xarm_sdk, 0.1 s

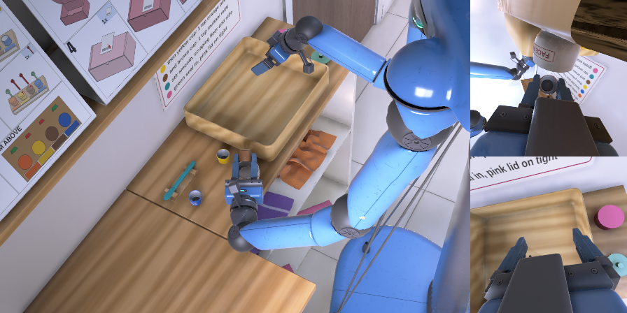R 495 -366 116, 60 -22 -77, -34 -94 0, 94. L 485 -15 94, 17 -98 10, 99 17 0, 36. Base. Camera 139 1037 1554, 20 -57 -79, -97 -21 -10
right.set_servo_cartesian([495.2, -366.2, 116.3, 180.0, -39.9, -19.9])
right.set_gripper_position(850)
left.set_servo_cartesian([484.8, -15.3, 93.7, -1.1, 84.2, -81.4])
left.set_gripper_position(324)
base.move(0.0, 0.0, 0.0)

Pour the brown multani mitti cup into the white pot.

right.set_servo_cartesian([495.2, -366.2, 116.3, 180.0, -39.9, -19.8])
left.set_gripper_position(289)
base.move(0.2, 0.2, 0.0)
